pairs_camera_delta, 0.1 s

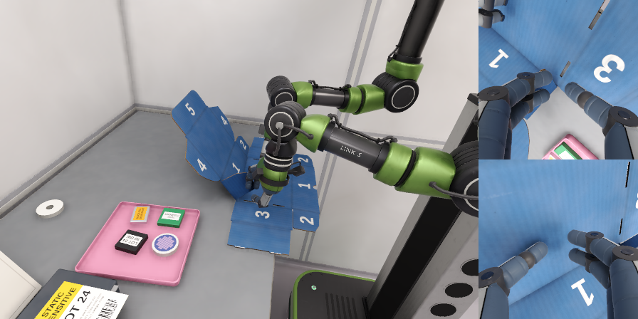R 82 28 877, -22 97 9, -19 4 -98, 22, tips 0 -20 145, 12 19 147, -12 19 147. L 39 82 733, -29 43 85, 14 90 -41, 15, tips 0 16 145, 12 -15 147, -12 -16 147. Base. Camera 512, 6 -85 -53

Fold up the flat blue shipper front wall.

R: position x=+1 y=+4 z=+4 grip=+14 thumb thumb_x=+0 thumb_y=-13 thumb_z=+3 index index_x=+0 index_y=+0 index_z=+0 middle middle_x=+0 middle_y=+0 middle_z=+0 | L: position x=+4 y=+8 z=-41 rotation rx=+5.2 ry=-6.0 rz=-5.9 grip=+15 thumb thumb_x=+0 thumb_y=+8 thumb_z=+0 index index_x=+0 index_y=-8 index_z=+0 middle middle_x=+0 middle_y=-7 middle_z=+0 | base forward=+0 left=+0 turn_left=+0.0
